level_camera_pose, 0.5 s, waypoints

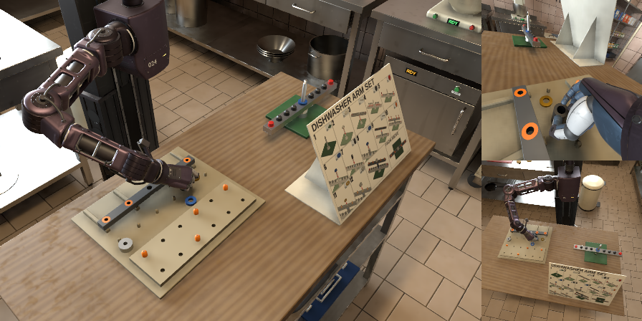R -150 874 860, 2 88 47, 100 -4 3, 13, tips 14 20 90, 15 54 91, 5 36 62, -8 34 55, -18 33 50. Base. Camera 913, 1 68 73, 100 -1 0
R463719465502588547600496503013t500500500i500500500m500500500r500500500l500500500 B500500500

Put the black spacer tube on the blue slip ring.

R465710467502588547600496503000t500507498i501493498m500500495r500500496l501500496
